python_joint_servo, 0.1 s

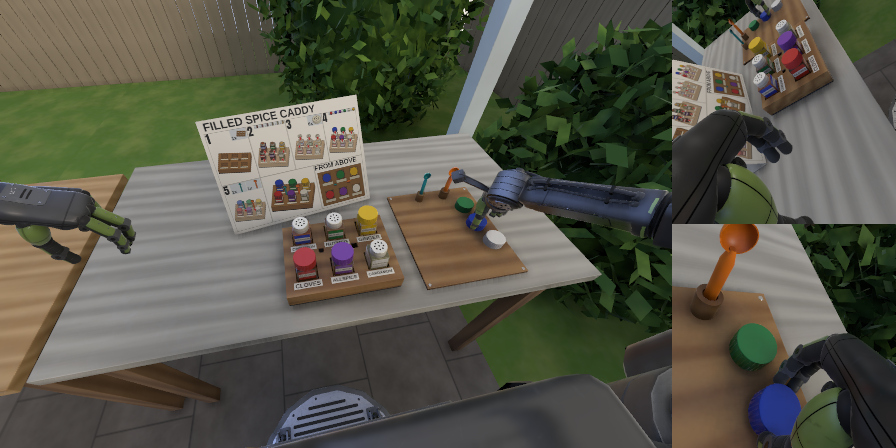R joints 87 72 -114 94 45 -58 91, 489 -496 27, 0 -1 -100, 68 -73 0, 44, tips 15 16 124, 24 75 125, 6 76 125, -10 40 65, -21 39 59. L joints 74 76 -63 98 119 -82 -58, 412 332 211, -1 0 -100, -17 99 0, 61, tips 15 -9 125, 24 -85 126, 6 -85 125, -10 -40 66, -21 -39 60. Torso joints 454. Base. Head -11 50. Camera 98 -15 571, 63 -12 -77, -19 -98 0
right.servo_j([1.525, 1.253, -1.981, 1.647, 0.780, -1.018, 1.595])
right.gripper.move(0.044)
right.move_thumb(0.015, 0.016, 0.124)
right.move_index(0.024, 0.075, 0.125)
right.move_middle(0.006, 0.076, 0.125)
right.move_ring(-0.010, 0.040, 0.065)
right.move_little(-0.021, 0.039, 0.059)
left.servo_j([1.288, 1.323, -1.093, 1.713, 2.080, -1.440, -1.006])
left.gripper.move(0.061)
left.move_thumb(0.015, -0.009, 0.125)
left.move_index(0.024, -0.085, 0.126)
left.move_middle(0.006, -0.085, 0.125)
left.move_ring(-0.010, -0.040, 0.066)
left.move_little(-0.021, -0.039, 0.060)
torso.move(0.454)
base.move(0.000, 0.000, 0.000)
head.move(-0.190, 0.873)

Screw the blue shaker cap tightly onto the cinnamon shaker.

right.servo_j([1.572, 1.293, -1.952, 1.703, 0.817, -1.037, 1.497])
right.gripper.move(0.028)
right.move_thumb(0.016, 0.025, 0.123)
right.move_index(0.023, 0.070, 0.125)
right.move_middle(0.006, 0.071, 0.124)
right.move_ring(-0.010, 0.040, 0.062)
right.move_little(-0.020, 0.039, 0.056)
left.servo_j([1.288, 1.324, -1.093, 1.714, 2.080, -1.439, -1.006])
left.move_thumb(0.015, -0.008, 0.125)
left.move_middle(0.006, -0.086, 0.125)
left.move_ring(-0.010, -0.041, 0.065)
head.move(-0.187, 0.873)
